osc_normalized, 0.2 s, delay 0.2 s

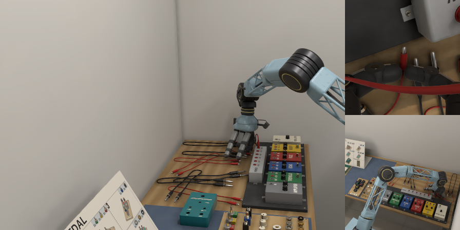R 735 -313 9, 3 11 -99, 20 97 12, 2, tips 0 -13 159, 30 124 157, 0 12 162, -30 121 161. Base. Camera 241 1500 722, 41 -87 -27, -91 -41 -5

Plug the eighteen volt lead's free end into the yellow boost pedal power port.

[0.000, -0.003, 0.024, 0.000, 0.000, 0.000, 1.00, 0.000, 0.000, 0.000, 0.000, -0.024, 0.017, 0.000, 0.000, 0.000, 0.000, -0.039, 0.031, 0.000, 0.000, 0.000]
